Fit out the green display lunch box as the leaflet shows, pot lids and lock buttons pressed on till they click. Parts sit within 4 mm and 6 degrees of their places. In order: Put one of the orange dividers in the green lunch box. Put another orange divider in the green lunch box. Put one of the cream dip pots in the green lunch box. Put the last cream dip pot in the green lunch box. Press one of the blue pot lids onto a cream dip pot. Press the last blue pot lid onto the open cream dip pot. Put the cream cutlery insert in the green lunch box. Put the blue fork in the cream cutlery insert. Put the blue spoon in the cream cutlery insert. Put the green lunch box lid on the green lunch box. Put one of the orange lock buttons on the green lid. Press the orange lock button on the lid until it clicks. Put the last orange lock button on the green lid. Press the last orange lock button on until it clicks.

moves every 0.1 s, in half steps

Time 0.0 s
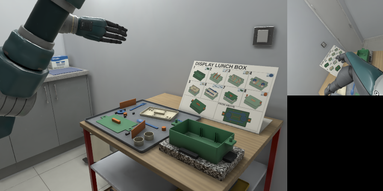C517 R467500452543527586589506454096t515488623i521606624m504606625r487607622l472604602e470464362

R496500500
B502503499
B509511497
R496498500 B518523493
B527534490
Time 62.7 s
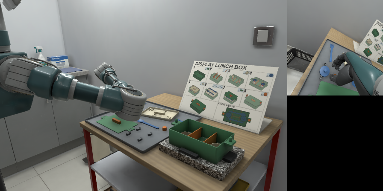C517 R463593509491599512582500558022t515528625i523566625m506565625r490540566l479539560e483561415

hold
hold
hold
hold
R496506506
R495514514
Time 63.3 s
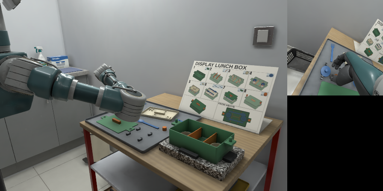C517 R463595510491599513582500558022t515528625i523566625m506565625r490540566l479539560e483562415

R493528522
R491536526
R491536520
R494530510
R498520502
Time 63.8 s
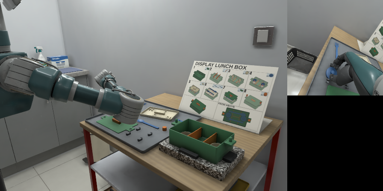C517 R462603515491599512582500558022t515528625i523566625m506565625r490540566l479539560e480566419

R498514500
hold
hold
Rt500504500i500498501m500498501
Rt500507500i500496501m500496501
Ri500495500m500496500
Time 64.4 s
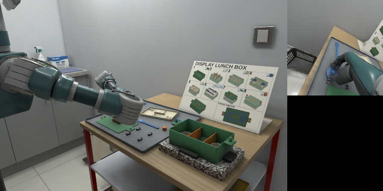C517 R462604515491599513582500558016t515531625i523563626m506562625r490540566l479539560e480566418

R496504498t500501500i500493500m500495500
Ri500493499m500495500
Ri500494500
Ri500494500m500496501
Ri500495500m500496500
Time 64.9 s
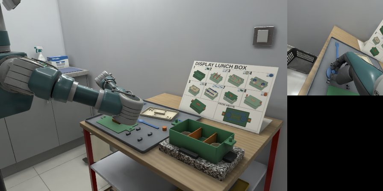C517 R462604515491599513582500558010t515530625i524554626m506556625r490540566l479539560e480567418

Ri500495499m500496500
Rm500495500
Rt500509498i499497499m500500499r500500499l500500499
Rt501515496i499496499m500498499r500500497l500500497
Rt501519494i498494497m500496497
Ri498493497r500500497l501500497
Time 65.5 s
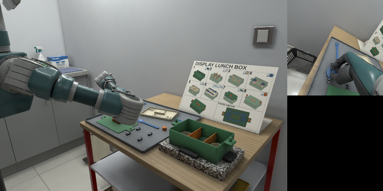C517 R462604515491599513582500558005t515533625i524551626m506554625r490540564l478539558e480567418

Rt501516495i498492497m499493497r500500497l501501498
Rl501501498
Ri498493497r500500497l500501498
R498500498
R498494498r500501497l500500498
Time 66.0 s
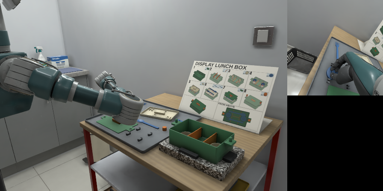C517 R462604515491599513582500558004t515533624i523550625m506554625r490540560l479541554e480567418

R498484498
R500460494r500501497l500501498e510476500
R504434490
R509408486
R513396481500498500500r500501499l500501499
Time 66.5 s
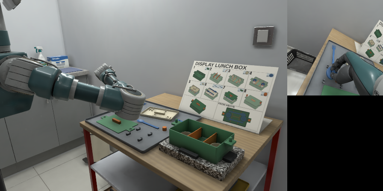C517 R463592513491599513582500558004t515534624i523551625m506554625r490541557l478541552e482561418

R517396473
R522408465500498498500
R535436446502496498500e517462435
R551466428502496498500e513468401
R562488413502496498500
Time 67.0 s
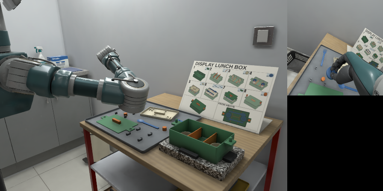C517 R472573502492599514580498560004t515534624i523551625m506554625r490542556l478542551e486551406

R566496411502494498500
R566498411504494498500
R566498409504494498500
R566498409502496498500
R566498409502496498500
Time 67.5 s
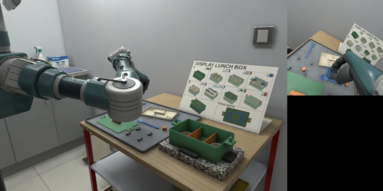C517 R489572478493599516577496564004t515534624i523551625m506554625r490542556l478542551e481542374

R566500409504496498500
R568500409504496496500
R566498409504496496500
R566498409502494498500
R566498409502494498500
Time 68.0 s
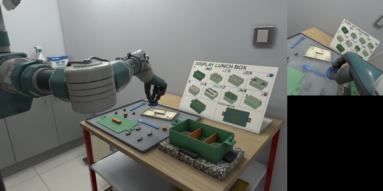C517 R506572455494598518574492567004t515534624i523551625m506554625r490542556l478542551e467526350

R568498409504496498500e450458452
R566500407504496498500m500492496r499501499e456472462
R566500407504496496500
R564506411502494496500
R560514417
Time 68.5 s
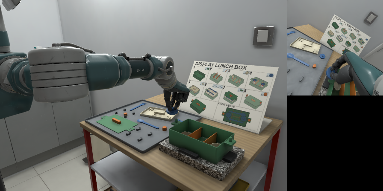C517 R524573432496598521571489569004t515534624i523551625m506554625r489543556l478542551e457519342

R547536436502496498500
R532554454
R517550475
R506534490
hold
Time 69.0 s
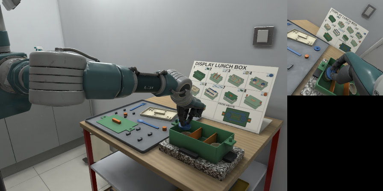C517 R532583421496598522570487570004t515534624i523551625m506554625r489543556l478542551e456521341

R496504502
hold
hold
hold
R496504502
R496510502498500498500
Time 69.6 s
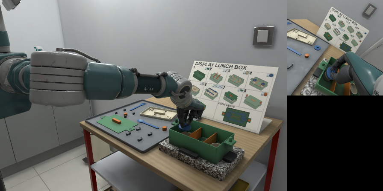C517 R532584421496598521570487570004t515534624i523551625m506554625r489543556l478542551e457521341

R496520502496502496500
R498526504496504494500
R498526504496504496500
R498520504
R500510506498502500500
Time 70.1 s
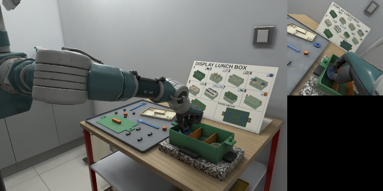C517 R532590422499598518571488569004t515534624i523551625m506554625r489543556l478542551e458521342

R504506508496502502500i499494498m499491496
R504502510492500508500
R504502508489500513500
R502504506489500513500
R500504504490500508500
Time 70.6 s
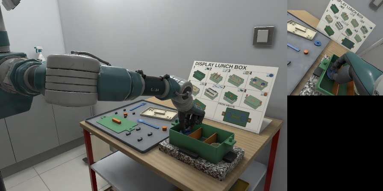C517 R534591423492599512572497569004t515533624i524550625m506554625r489543556l478542551e462523346

R498504502494500504500
hold
R498504500498500502500
hold
hold
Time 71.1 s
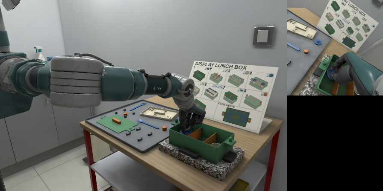C517 R534591423490599509572501569004t515533625i524550625m506554625r489543556l478542551e463524347

R496502500
R496498500
R496490500
R496480500
R498470500
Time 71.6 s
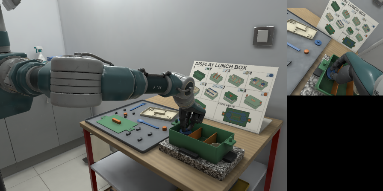C517 R534589423490599509572501569004t515533624i524550625m506554625r489543556l478542551e463524346

R496464500
R496468500
R496476500
R498488500
hold
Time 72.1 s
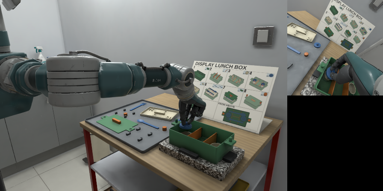C517 R534583423490599509572501569004t515533624i524550625m506554625r489543556l478542551e462523346

hold
hold
R494504498504500496500
R492512496508500492500
R490522492511500487500
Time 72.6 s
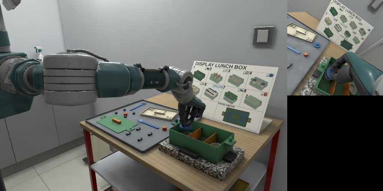C517 R533585423493599512572496569004t515533624i524550625m506554625r489543556l478542551e461522345

R488528491513500485500
R490526492511500487500
R494520496508500492500t501514496m500491495
R498514504502500498500
R502508508496500502500
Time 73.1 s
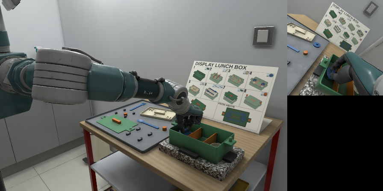C517 R533590422500598519571487569004t515533625i524550625m507554625r489543556l478542551e458520342

R504504510492500508500
R504502510488500511500
R504502506488502511500
R500504504490502510500
hold
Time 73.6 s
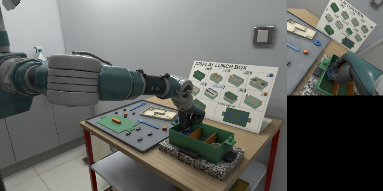C517 R534591423492599511573498569004t516533625i524550625m507554625r489543556l478542551e462523346

hold
R496502500498500500500
hold
hold
R496500500
R496496500
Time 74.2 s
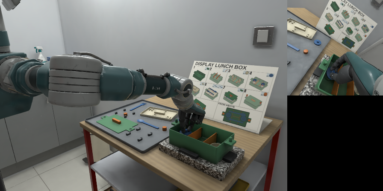C517 R534591423492599510573499569004t516533625i524550625m507554625r489543556l478542551e463523346

R498488500
R498480500
R496470500
R496466500
R496470500
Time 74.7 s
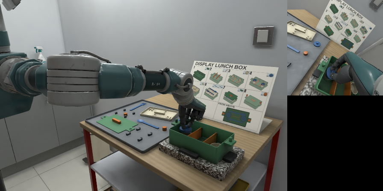C517 R534586423492599510573499569004t515533625i524550625m507554625r489543556l478542551e462522345

R496478500
R496488502
hold
R498498500
hold
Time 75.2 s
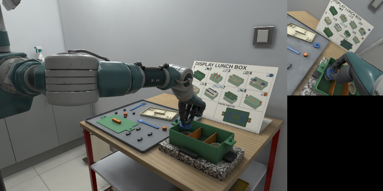C517 R534583423492599510573499569004t515533625i524550625m507554625r489543556l478542551e461522345

hold
R494504498502500498500
R492512496506500494500
R490522494509498488500
R490526492511498483500
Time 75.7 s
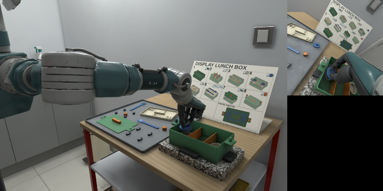C517 R533586423496599513572494569004t515533625i524550625m507554625r489543556l478542551e460521344

R490526494509500488500
R494520496504502492500
R498514502500500498500
R502508508496500502500
R504504510492500508500
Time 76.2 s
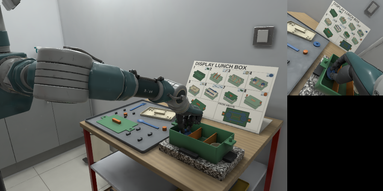C517 R533591422501599516572488569004t515533625i524550625m507554625r489543556l478542551e459520343

R504502510489500513500
R502502506489500513500
R500502504490502508500t501516495i498495498
R498502502494500504500
R498502500498500502500
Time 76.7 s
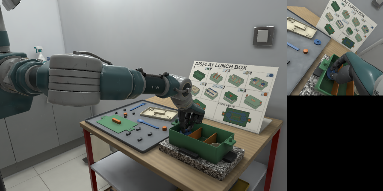C517 R534591423493599508572499569004t516533625i524550625m507554625r489543556l478542551e463523346

hold
hold
hold
R498506500
R496510500498500502500
R496516500
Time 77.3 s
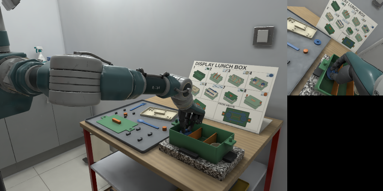C517 R534591423492599508572500569004t516532625i524550625m507554624r489543556l478542551e463523346

R496522500496500504500
R494528498
R494534498496500506500i499497499m499492497
R494536496i499495498m499495499
R494530500
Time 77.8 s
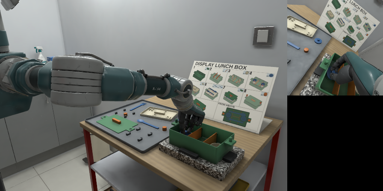C517 R534593423491599507573502569005t516532625i523549625m507554624r489543556l478542551e464524347

R494532500
hold
hold
R496528500t503529488i496489495m499488495r500500501l501499501
R496522500t506543477i494482490m498481490
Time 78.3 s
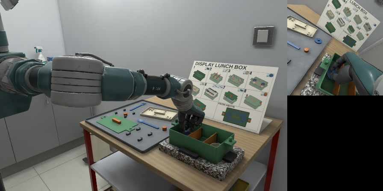C517 R533593423490599507573502569003t515533624i523549625m506554624r490543556l478542552e464524347

R498514500t507549469i493478487m498477486
R498506500500500500500l500500499
R496500502r500500499
R496500502t505538481i495484492m498481490
R496500502t501513496i498494497m500493496l500500501
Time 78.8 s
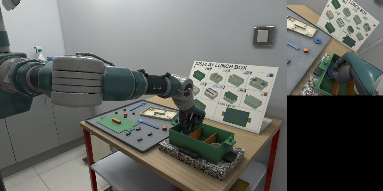C517 R534592423490599507573502569000t515538623i522542622m507558626r490543556l478542551e463524347

Rt501495501i502506502m500497498r500500501
R496504502502498500500t501495501i502507502m499498498
Rt502495501i502508503m499498499
Rt502496501i502509503m500499499
Rt502493501i503514503m500503499r500500501l501500501
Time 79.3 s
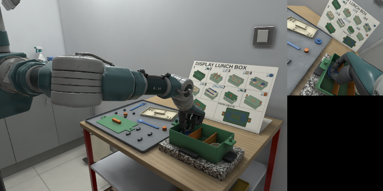C517 R534592423490599508572502569003t514534624i522544622m506560626r490543557l478542552e463524347

Rt502490501i502521503m501506499r500500502l500500502
Rt502490500i502526503m500507499r500497504l501498505
Rt500495500i500521502m500504500r500497504l500499503
R496498500t500501500i500505501r500499503l500500503
R496490500t499504500m500501501r500500505l501499504
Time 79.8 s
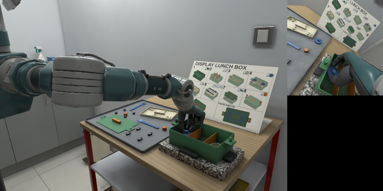C517 R534592423490599508572502569027t516526624i524570625m506566624r490540562l478541557e463524347

R496478500m500500501
R496456504t500504500i500499500l501499502
R496440510498500498500t501510498i499496499m500496499r500500498l500500498
R498442532496498496500t500499500i500498500m500499500r500500501l501500500
R499458560494494492500t500497500r500500501l500500501
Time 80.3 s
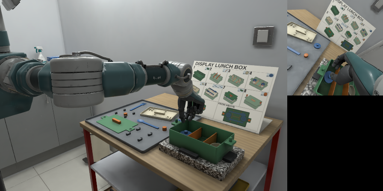C517 R534581427492600506572502570017t516532623i524565625m506564625r490540565l479539559e463523347

R498480586492490490500t499495501l500500501
R499494600489490488500m500501500
R499500606489490486500
R499500606489490484500m500501500
R499506600489488486500e544542576
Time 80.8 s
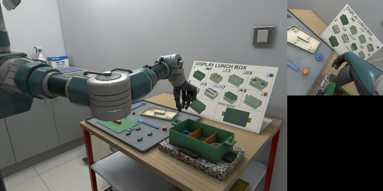C517 R535580452503600496565501576022t515528624i524565625m506565625r490540566l478539560e476536362

R496518594489490486500e538536578
R498538582491492488500
R497558570494492490500
R498556550496494492500
R496540532498496494500
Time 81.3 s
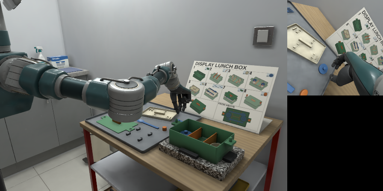C517 R536591470511599490560501580022t515528624i524565625m506565625r490540566l478539560e483545378

R497520514500498496500
hold
hold
R496498500
R496500502
R496506504
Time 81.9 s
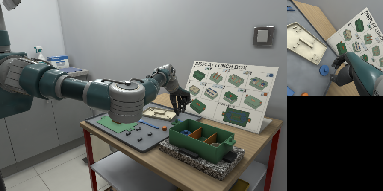C517 R536593471512599490559501581022t515528624i524565625m506565625r490540566l478539560e483546380

R496518508
R497532512
R497542514
R496540510
R496532504
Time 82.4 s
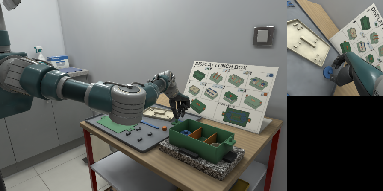C517 R535601474512599490559501581022t515528624i524565625m506565625r490540566l478539560e483549383

R496520500
R496512500
hold
hold
Rt500502500i500497500m500498500
Rt500505500i500495500m500496500
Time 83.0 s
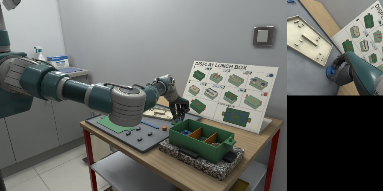C517 R535604474512599490559500581022t515528624i524565626m506565625r490540566l478539560e483550383

Ri500499500m500496500
Rt500502500m500495500
Rt501499499m500495500
Rt501499500
Rm500495500
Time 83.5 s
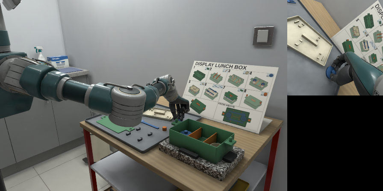C517 R535604474512599490559500581016t515530624i524564626m506558625r490540566l478539560e483550383

Rm500495500
Rm500495500
Rt500499500m500495500
Rt501506499i499497499m500498499r500500499
Rt501512497i499494498m500497497r500500497l501500497
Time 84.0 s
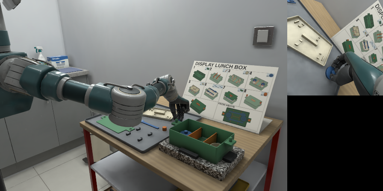C517 R535604474512599490559501581014t515529624i524564625m506553626r490540566l478539560e483550383

Rt502517495i499492498m499496496
Rt501514496i499493498r500500497
Ri499492498m499494497r500500497l501500498
Ri499493498l501500498
Ri500499500m500491496r500500497l500500498
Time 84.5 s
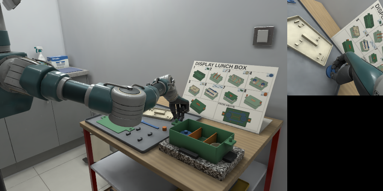C517 R535604474512599490559501581006t516535623i523557623m505554625r490540562l479539556e483550383

R498498500t500511497i500501501r500500497l500500498
R498492500
R498482498t499511496m500491496r500501497l500501498
R498462496i500498500m500490496l500501498
R500440490t496508497i500498499m500491496
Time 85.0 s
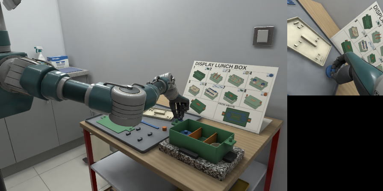C517 R535601474512599490559501581005t517536623i523558625m507554625r490540558l478540553e483549382

R501418484t496506498i500499500m499492497r500501499l500501498
R503406476t496507498i500501500
R504406468502502498500r500501499l500501499
R506418458502504498500t496505499i500500499m500495498r499501499
R511446437504504498500t496504499i500501500m500496498r499501500l500500501
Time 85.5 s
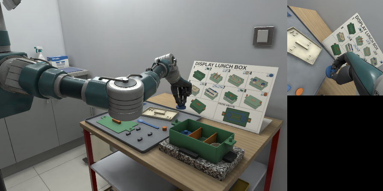C517 R537580467513599491560499580007t516534624i523558624m506554626r490542556l478541551e482543377

R518472417504506498500
R521492401504508498500t498506498i500500501m500495497
R521496397504506498500t499505498r500500501l501500501
R521498397504506496500
R523498397504508496500m499495498
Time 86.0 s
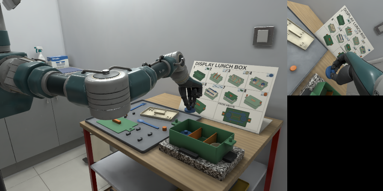C517 R543576443515599494564495576008t514533624i523558625m507554625r490542558l478541552e474533359

R523498397506508496500t499506499
R523498397506506498500e457462448
R521498395504506498500
R521498397504508496500
R521502397504508496500
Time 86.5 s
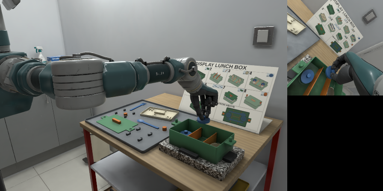C517 R549576417518598497569490572008t514533624i523558625m506554626r490542558l478541552e463523346

R521506403504508496500
R516520421
R509534443502504498500
R505536470
R499528488
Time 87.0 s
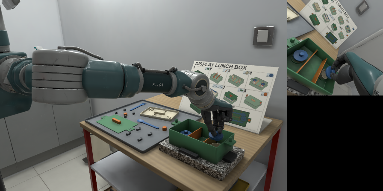C517 R553582399520598499572486568008t514533624i523558625m506554626r490542558l478541552e457520342

R498514500
hold
hold
hold
R496504502500500498500
